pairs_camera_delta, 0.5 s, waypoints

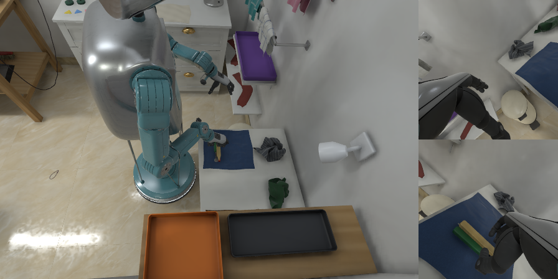R 43 35 1198, -8 50 86, 100 0 9, 19, tips 17 23 106, 17 70 108, 7 44 74. L 62 -257 1188, -7 51 86, -100 2 -10, 96, tips 15 12 123, 21 -106 124, 4 -106 125. Base. Camera 1079, 8 -51 -86

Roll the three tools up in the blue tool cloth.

R: position x=+1 y=-6 z=-10 grip=+1 thumb thumb_x=+0 thumb_y=+0 thumb_z=+0 index index_x=+0 index_y=+0 index_z=+0 middle middle_x=+0 middle_y=+0 middle_z=+0 | L: middle middle_x=+0 middle_y=+0 middle_z=+0 | base forward=+0 left=+0 turn_left=+0.0
